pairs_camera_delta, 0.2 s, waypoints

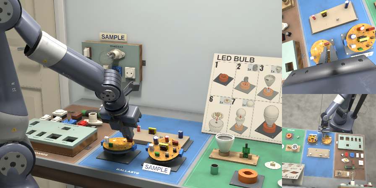R -40 123 1246, 21 66 72, 92 12 -38, 9. Camera 561, -1 -96 -29

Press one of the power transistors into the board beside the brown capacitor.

position x=+0 y=+2 z=+0 grip=-9
